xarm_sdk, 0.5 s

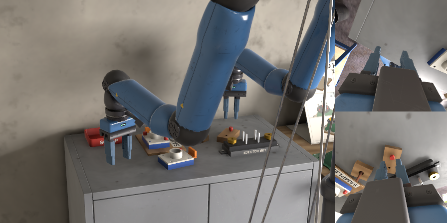R 529 -318 981, 0 1 -100, -73 -68 0, 24. L 529 171 972, 0 0 -100, 0 -100 0, 49. Base. Camera -636 1055 1639, 69 -64 -34, -68 -74 0
right.set_servo_cartesian([528.6, -318.2, 981.3, -179.7, 0.2, -46.9])
right.set_gripper_position(213)
left.set_servo_cartesian([528.7, 171.4, 971.7, -179.8, 0.1, -0.2])
left.set_gripper_position(441)
base.move(0.0, 0.0, 0.0)

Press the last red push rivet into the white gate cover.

right.set_servo_cartesian([529.0, -320.5, 960.0, -179.9, -0.1, -46.9])
left.set_servo_cartesian([528.7, 172.0, 971.6, -179.8, 0.1, -0.2])
base.move(-0.1, 0.0, 0.0)
